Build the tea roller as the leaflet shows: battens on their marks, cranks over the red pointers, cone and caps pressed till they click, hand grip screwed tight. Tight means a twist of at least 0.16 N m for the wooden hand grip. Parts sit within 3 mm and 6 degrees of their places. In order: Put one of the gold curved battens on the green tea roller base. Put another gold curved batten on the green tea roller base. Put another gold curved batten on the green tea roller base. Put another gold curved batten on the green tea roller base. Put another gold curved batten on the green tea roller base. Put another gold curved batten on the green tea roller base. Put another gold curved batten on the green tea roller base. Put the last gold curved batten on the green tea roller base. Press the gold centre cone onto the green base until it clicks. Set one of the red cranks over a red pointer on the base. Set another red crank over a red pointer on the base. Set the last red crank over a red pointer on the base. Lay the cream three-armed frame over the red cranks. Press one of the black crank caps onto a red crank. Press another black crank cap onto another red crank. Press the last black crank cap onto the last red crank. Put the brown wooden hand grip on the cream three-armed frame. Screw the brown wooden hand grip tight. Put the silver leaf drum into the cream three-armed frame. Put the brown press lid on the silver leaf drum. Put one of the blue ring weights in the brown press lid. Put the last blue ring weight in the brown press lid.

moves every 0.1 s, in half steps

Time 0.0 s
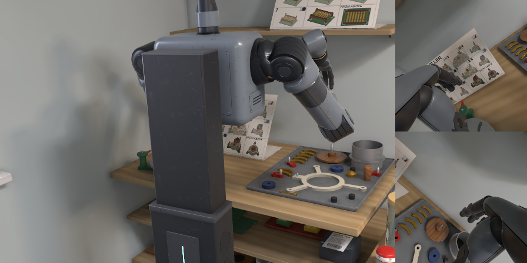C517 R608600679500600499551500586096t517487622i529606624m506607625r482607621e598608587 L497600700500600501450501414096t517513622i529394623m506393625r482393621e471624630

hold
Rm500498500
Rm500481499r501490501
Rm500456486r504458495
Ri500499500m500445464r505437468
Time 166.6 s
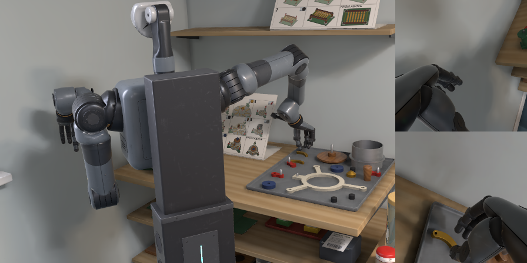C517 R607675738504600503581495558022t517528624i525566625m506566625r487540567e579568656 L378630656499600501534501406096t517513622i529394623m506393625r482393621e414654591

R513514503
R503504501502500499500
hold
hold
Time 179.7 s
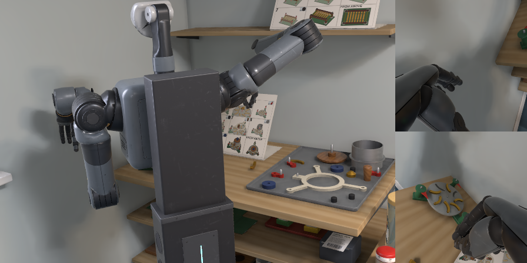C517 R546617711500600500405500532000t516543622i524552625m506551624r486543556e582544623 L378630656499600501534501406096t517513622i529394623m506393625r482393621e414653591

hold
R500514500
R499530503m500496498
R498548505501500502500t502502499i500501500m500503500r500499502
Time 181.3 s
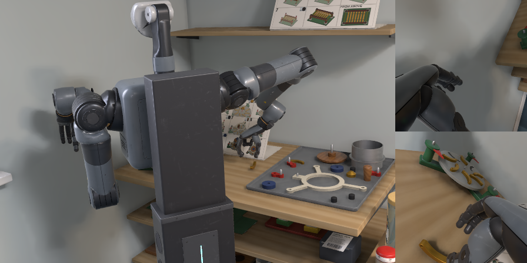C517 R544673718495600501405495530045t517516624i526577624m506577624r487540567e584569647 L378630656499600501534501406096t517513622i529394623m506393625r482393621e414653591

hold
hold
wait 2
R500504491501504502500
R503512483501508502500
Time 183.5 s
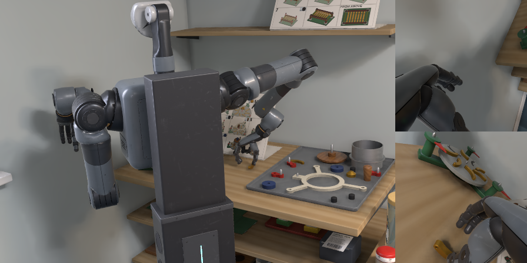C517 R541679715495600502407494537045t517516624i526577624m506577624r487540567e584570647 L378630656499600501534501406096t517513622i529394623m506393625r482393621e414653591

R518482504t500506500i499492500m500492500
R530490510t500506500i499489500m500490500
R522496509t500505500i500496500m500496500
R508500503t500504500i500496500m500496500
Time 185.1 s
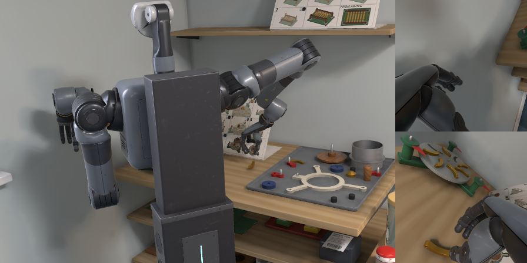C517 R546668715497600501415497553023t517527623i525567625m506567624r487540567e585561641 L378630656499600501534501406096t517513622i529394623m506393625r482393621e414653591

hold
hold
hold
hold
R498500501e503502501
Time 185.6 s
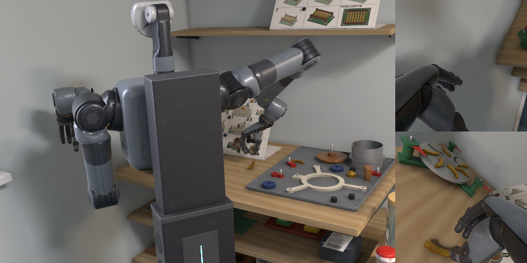C517 R546668715497600501415497553023t517527623i525567625m506567624r487540567e585561641 L378630656499600501534501406096t517513622i529394623m506393625r482393621e414653591

Re500502500
Re504512491
hold
R498502496e507516487
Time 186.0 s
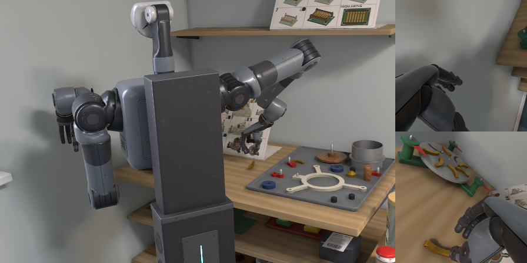C517 R546669716497600501415497553023t517527623i525567625m506567624r487540567e585562641 L378630656500600501534501406096t517513622i529394623m506393625r482393621e414654591

Re510518484
R496498497501500502500
R499496498501500502500e519528475
R500496500e521536471
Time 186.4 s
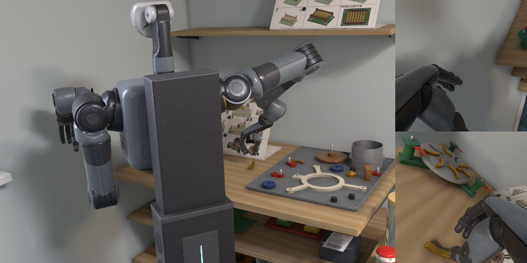C517 R546669715497600501415496553023t517527623i525567625m506567624r487540567e587566638 L378630656500600501534501406096t517513622i529394623m506393625r482393621e414653591

Re520540469
Re518546470
R498500501e517550471
Re515554468
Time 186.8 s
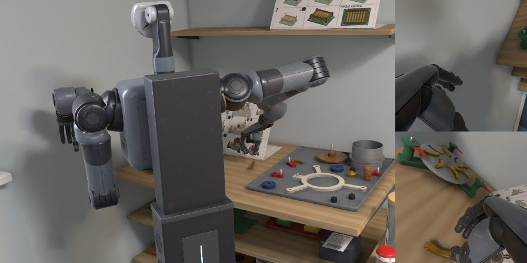C517 R546668715496600501415496553023t517527623i525567625m506567624r487540567e591576631 L378630656500600501534501406096t517513622i529394623m506393625r482393621e414654591

R498498501e511562469 Le500498500
Re508570467
R498498501e502572470
R498500501500498500500e497574472
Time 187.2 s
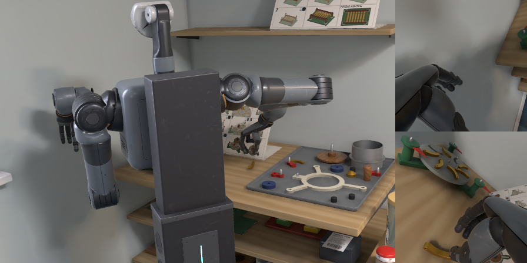C517 R546668715497600501416496553023t517527623i525567625m506567624r487540567e593591624 L378630656499600501534501406096t517513622i529394623m506393625r482393621e414654591

Re491576473
R500494500502506499500t500496500i500504500m500504500e490564471
R501478497499526498500t500490500i501510500m500510500e500520469
R504468494496546497500t500485500i501515500m500515500e509484464
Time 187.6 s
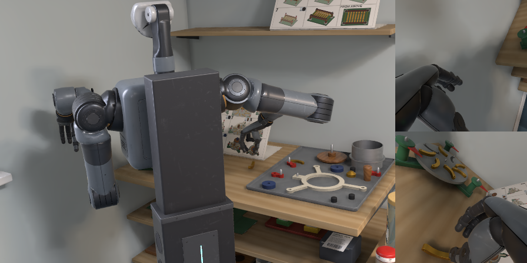C517 R546667715497600501420497560031t517523623i526571625m506571624r487540567e592602618 L378630656499600501534501406096t517513622i529394623m506393625r482393621e414654591

R501464493497552495500t500483500i502517500m500517500e510474466
R501468493498554496500t500482500i502517500m500518500
R502472495499554498500t500486500i501513500m500513500
R503474496499554498500
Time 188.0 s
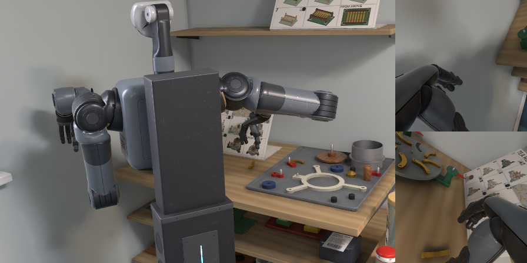C517 R547659714500600500451500587073t517503624i528592625m506592624r487540567e593599611 L378630656500600501534501406096t517513622i529394623m506393625r482393621e414653591

R504478495499554498500m500503500e489540474
R504482495500554500500
R503486496500554500500
R504494494500554500500
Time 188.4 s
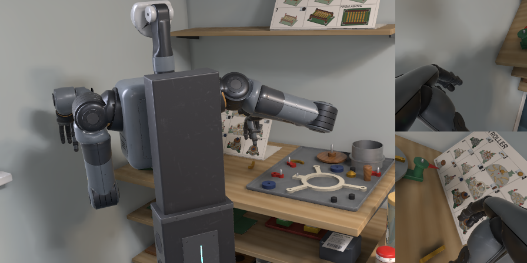C517 R548655713500600500490500600079t517499624i528594625m506594624r487540567e591608607 L378630656499600501534501406096t517513622i529394623m506393625r482393621e414653591

R504502495500554500500
R504512495500554500500
R504528494499554498500
R504546494499548498500e484532517
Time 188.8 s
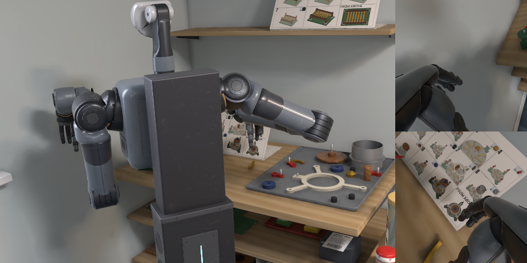C517 R549658711500600500531500595079t517499624i528594625m506594624r487540567e587616608 L378630656499600501534501406096t517513622i529394623m506393625r482393621e414653591

R503562496500534500500e486528512
R504566498500520500500
R502554499500508500500
R499538498
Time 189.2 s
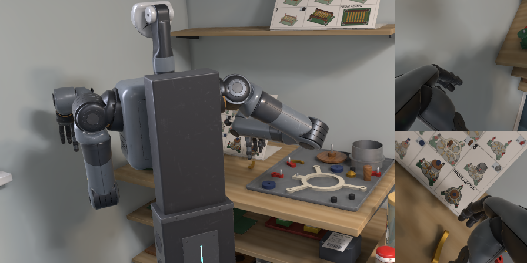C517 R550671711500600500548500588079t517499624i528594625m506594624r487540567e584621609 L378630656499600501534501406096t517513622i529394623m506393625r482393621e414654591

R499518498500500500500
hold
hold
R495508503498504501500
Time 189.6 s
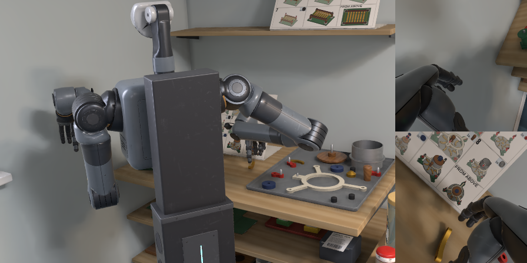C517 R550673711500600500548500588079t517499624i528594625m506594624r487540567e584622609 L378630656499600501534501406096t517513622i529394623m506393625r482393621e414654591

R491516505498508501500
R492522506500506500500
R496526505500504500500
R498526501
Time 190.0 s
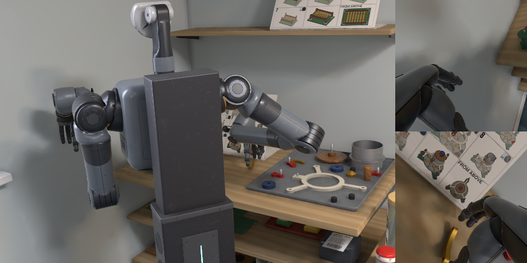C517 R548678712500600500552500586079t517499624i528594625m506594624r487540567e581625611 L378630656499600501534501406096t517513622i529394623m506393625r482393621e414654591

R499524498
R499518498
R500512500
R500508500e501496502
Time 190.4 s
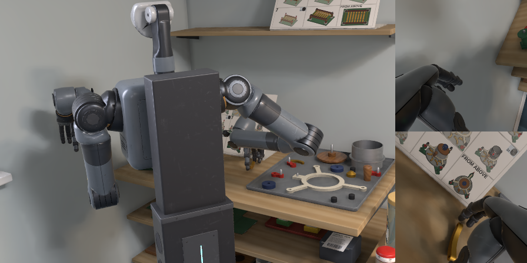C517 R548682711500600500552501586079t517499624i528594625m506594624r487540567e581627611 L378630656499600501534501406096t517513622i529394623m506393625r482393621e414654591

hold
hold
Rt500503500i500497500m500497500
R500498500t500505500i500495500m500495500
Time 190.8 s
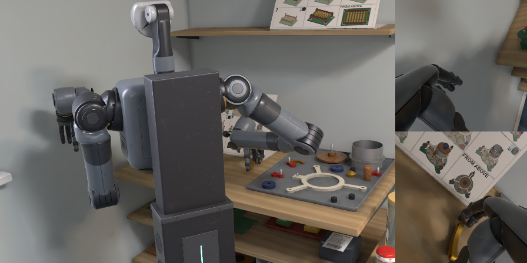C517 R548683711500600500552501586076t517500624i528593625m506593624r487540567e581626611 L378630656499600501534501406096t517513622i529394623m506393625r482393621e414653591

Rt500505500m500495500
Rt500505500i500495500m500495500
Rt500505500i500495500m500495500
Rt500505500i500495500m500495500
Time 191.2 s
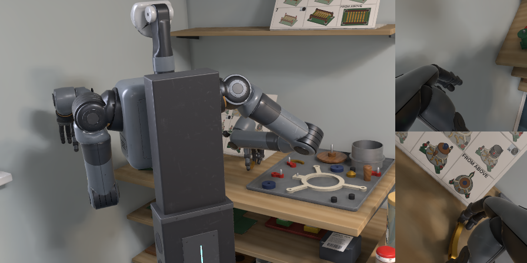C517 R548682711500600500552501586065t517505624i527587625m506587624r487540567e581626611 L378630656499600501534501406096t517513622i529394623m506393625r482393621e414653591

Rt500499500i500499500m500495500
Rt500499500i500501500m500495500
Rm500495500
Rm500495500
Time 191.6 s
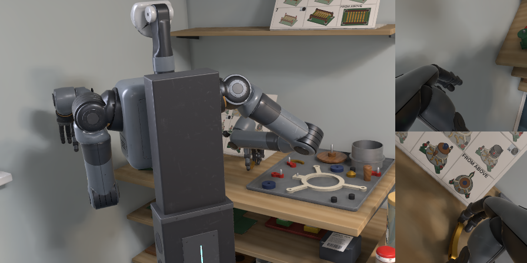C517 R548682711500600500552501586063t517505623i527588625m506581625r487540567e581626611 L378630656499600501534501406096t517513622i529394623m506393625r482393621e414653591

Rm500495500
Rm500495500
Rm500495500
Rm500495500
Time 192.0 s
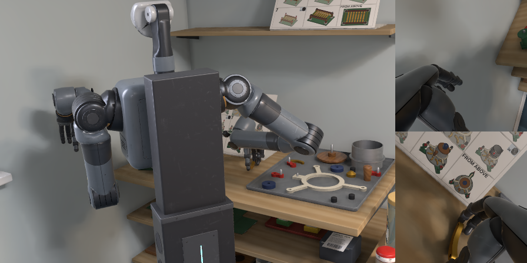C517 R548682711500600500552501586060t517505623i527588625m506574625r487540567e581626611 L378630656499600501534501406096t517513622i529394623m506393625r482393621e414653591

R498500501499502498500m500495500
R495498503494500485500m500495500
R493498504488500472500m500495500
R491498505484500465500m500495500
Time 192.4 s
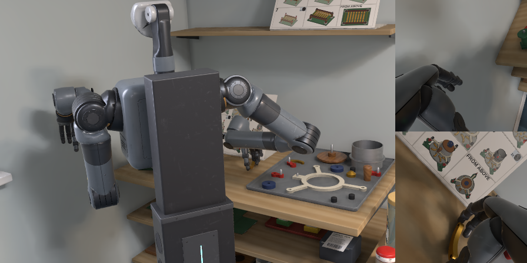C517 R547682712513599494552498585057t517505623i527588625m506568625r487540567e580627617 L378630656499600501534501406096t517513622i529394623m506393625r482393621e414653591

R489498505484500463500m500495500
R489500505484500465500m500495500
R489502505484500465500m500495500
R489502505484498465500m500495500
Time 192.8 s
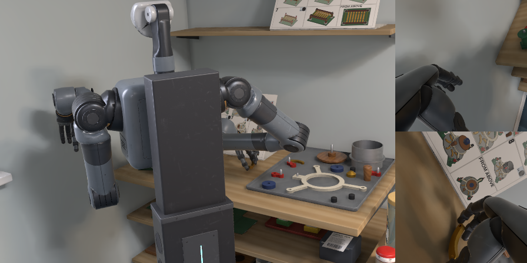C517 R546682713539590482551494586054t517505623i527588625m506562625r487540567e575630630 L378630656499600501534501406096t517513622i529394623m506393625r482393621e414653591

R489502505484498465500m500495500
R491504505483500466500m500495500
R491504505483500466500m500495500
R491506505484500465500m500495500
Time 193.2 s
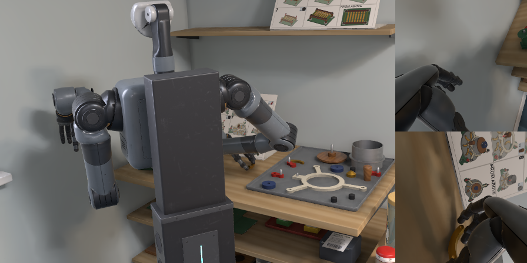C517 R544682713561574472549492587051t517505624i527588625m506556625r487540567e567632641 L378630656499600501534501406096t517513622i529394623m506393625r482393621e414653591

R491506505486500469500m500495500
R495504503492500480500t500505500i500498500m500499499r500500499
Rt500510500i500495500m500498498r500500497
Rt500506500m500498500r500500499
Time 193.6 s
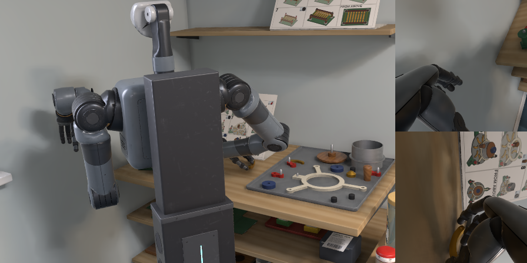C517 R543682714570564468548490587042t517511624i527585625m506553623r487540565e561633646 L378630656499600501534501406096t517513622i529394623m506393625r482393621e414653591

Rt500507500i500495500r500500501
Rt500507500i500495500
Ri500495500r500500501
Rt500499500i500497500m500528501
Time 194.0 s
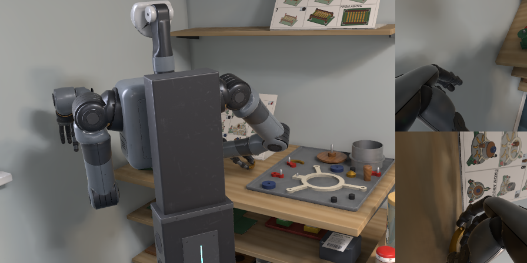C517 R543682714570564468548490587032t517517624i527579625m506552625r487540567e562633646 L378630656499600501534501406096t517513622i529394623m506393625r482393621e414653591

R498498501t500492500i500504500m500535500
R496494502t500486500i501511500m500529500
R495486503t500484500i501515500m500518499e489518488
R500480500502500508500t500489500m500514499e493524472
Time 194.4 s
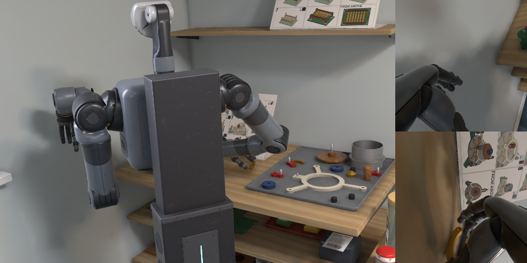C517 R543680714569565468549491587071t517502624i528592625m506587625r487540567e560635645 L378630656500600501534501406096t517513622i529394623m506393625r482393621e414654591

R506480495506500517500m500509499e512510467
R512480494513500525500i500501500
R516480492515502528500m500501500
R515482490514502531500t500505500i499495500m500494500
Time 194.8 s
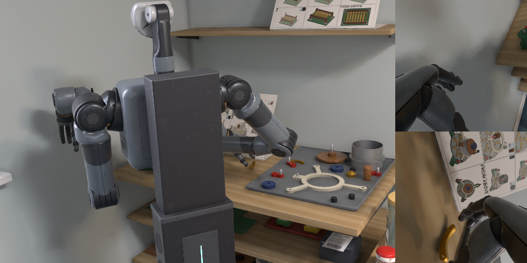C517 R545676713555580474551493586079t517499624i528594625m506594624r487540567e565636637 L378630656499600501534501406096t517513622i529394623m506393625r482393621e414653591

R514484493516502530500t500511500i499489500m500488500
R513488491516502530500t500511500i499489500m500488500
R513490491514502531500t500511500i499489500m500488500
R513492491514500531500t500510500i499490500m500495500
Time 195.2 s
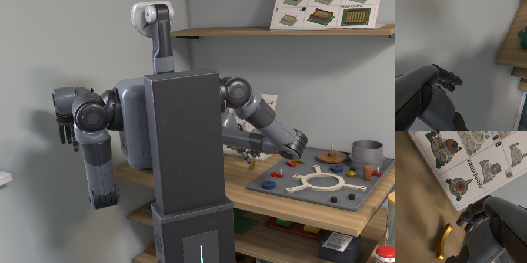C517 R548674711534593484553496585052t517512624i527581625m506580624r487540567e571634626 L378630656500600501534501406096t517513622i529394623m506393625r482393621e414654591

R513496491516500530500t500509500i500495500m500495500
R515500490516502530500t500502500i500496500m500496500
R516502492514502531500t500502500i500498500
R514504493513502529500i500497500m500499500r500500499e509492444
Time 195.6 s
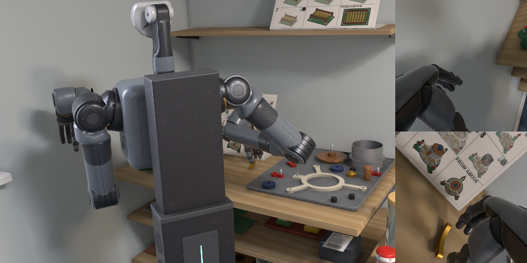C517 R550675710511599494554499584042t517517624i526575625m506575624r487540567e574633613 L378630656500600501534501406096t517513622i529394623m506393625r482393621e414654591

R512504494514502527500i500499500m500499500r500500499e508492449
R511504495509502518500t500502500i500498500m500498500
R503502496505500509500t500501500i500500499m500499500r500500501
Ri500501500r500500501
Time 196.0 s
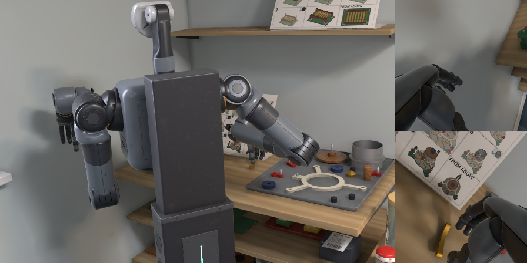C517 R551676709499600500555501584039t517519624i526574624m506574624r487540567e575632605 L378630656500600501534501406096t517513622i529394623m506393625r482393621e414654591

Ri500501500m500501500
hold
R504506503
R509516504501498497500
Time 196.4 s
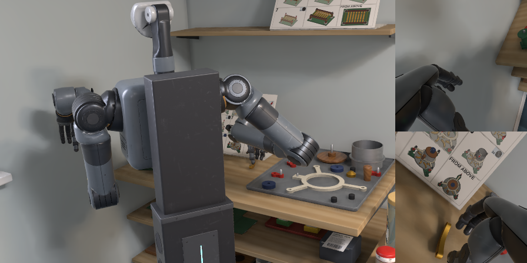C517 R552677709500600500554500584040t517519624i526575625m506575624r487540567e575632605 L378630656499600501534501406096t517513622i529394623m506393625r482393621e414654591

R509522504
R505526502
R501522502
R501518502
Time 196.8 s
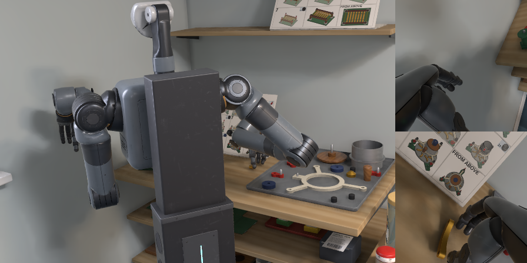C517 R553682710500600500554500584040t517519624i526575625m506575624r487540567e575633604 L378630656499600501534501406096t517513622i529394623m506393625r482393621e414654591

R498512501
R492504502
R488500504
R489498505
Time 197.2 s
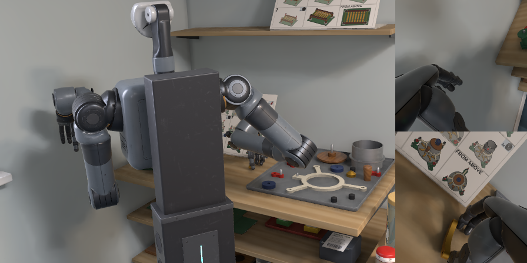C517 R551683710500600500554500584040t517519624i526575625m506575624r487540567e574634605 L378630656499600501534501406096t517513622i529394623m506393625r482393621e414654591

R491496505
R491496505
R491496505
R490496503
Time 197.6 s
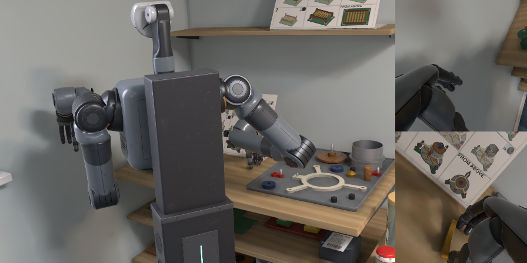C517 R549682712500600500554500584040t517519624i526575625m506575624r487540567e573635607 L378630656499600501534501406096t517513622i529394623m506393625r482393621e414654591

R490494503
R492492502
R498486501
R505478497
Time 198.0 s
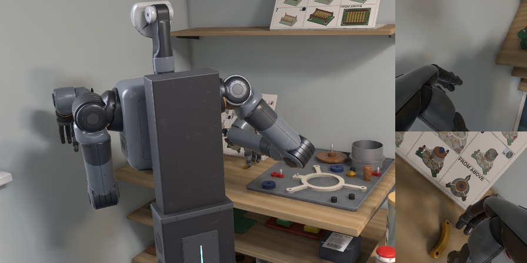C517 R548679712500600500554500584040t517519624i526575625m506575624r487540567e573635608 L378630656499600501534501406096t517513622i529394623m506393625r482393621e414654591

R507478496
hold
hold
R500500500
hold
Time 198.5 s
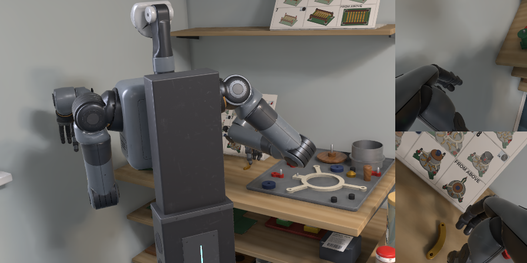C517 R549677711500600500554500584040t517519624i526575625m506575624r487540567e573634607 L378630656499600501534501406096t517513622i529394623m506393625r482393621e414654591

R500498500500496500500
R498496501500488500500
R497496504502480499500e518480495
R496496505504470500500
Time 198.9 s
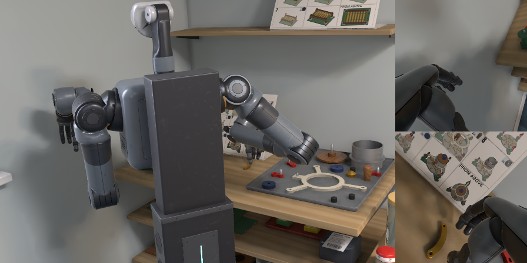C517 R548677712501600501544499590040t517519624i526575625m506575624r487540567e576632607 L378630656499600501534501406096t517513622i529394623m506393625r482393621e414653591

R495498503504460500500
R495498503504452500500
R494498505503446501500t500506500i500495500m500495500
R494498505503444501500
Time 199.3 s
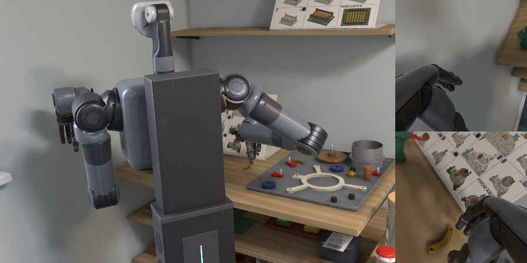C517 R547676713500600503507497600035t517521624i526572625m506572624r487540567e582624605 L378630656500600501534501406096t517513622i529394623m506393625r482393621e414653591

R496500505503444501500i500495500m500495500
R496500505503444501500t500505500i500495500m500495500
R496500505503444501500t500502500i500499500m500499500e540414538
R496500505500444500500t500506498i500497499m500498499r500500498
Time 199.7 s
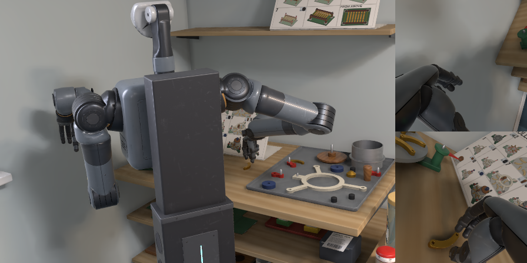C517 R546676715499600505465495594025t517527624i525568625m506568624r487540567e590609609 L378630656500600501534501406096t517513622i529394623m506393625r482393621e414654591

R496500506498444501500t500501500i500499500m500499500r500500499
R496500506498444501500t500504499i500497500m500497500e511404571
R499500507500446500500t501506499i500496500m500496500r500500497e499450555
R497500508500446500500t500499500i500501500m500501500r500500501
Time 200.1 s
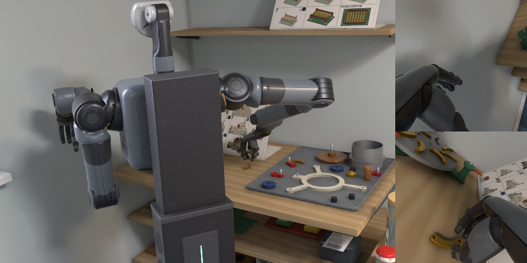C517 R545676716498600503430496571016t517532623i525564624m506565624r487540564e594590623 L378630656499600501534501406096t517513622i529394623m506393625r482393621e414653591

R495500507501448502500i500501500m500501500
R495498507499454503500
R496500505498462501500
R497502504500472500500
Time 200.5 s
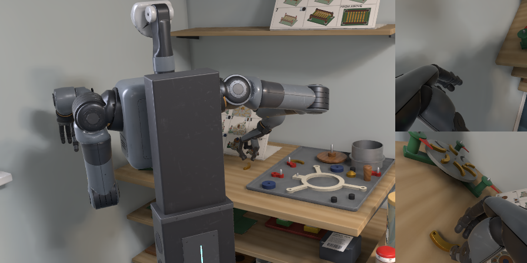C517 R544677717495600502411495545022t517528623i525566624m506566624r487540567e591597628 L378630656499600501534501406096t517513622i529394623m506393625r482393621e414653591

R498502501500484500500
R498500501
hold
hold
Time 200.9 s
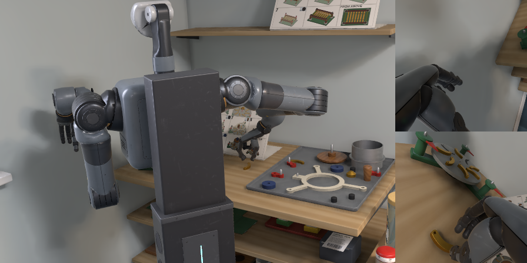C517 R544677718495600502409495541022t517528623i525566624m506566624r487540567e591599629 L378630656499600501534501406096t517513622i529394623m506393625r482393621e414653591

R500508491
R500518482500504500500
R500526482
R499526489
